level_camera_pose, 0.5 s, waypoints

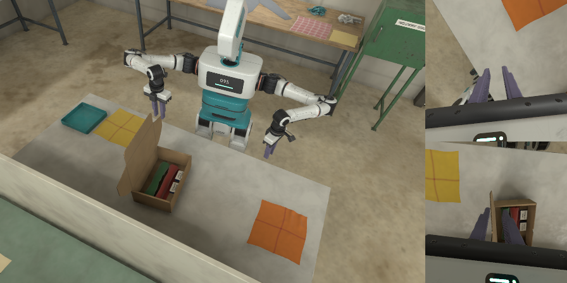R -200 1013 1042, 0 100 0, 88 0 -48, 30. L 365 1101 887, 0 100 0, -67 0 -74, 30. Base. Camera 1327, 5 75 65, 100 -7 0
R450753511500600500588500452030 L591775472500600500433500426030 B500500500

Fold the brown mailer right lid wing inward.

R447754512500600500596500471030
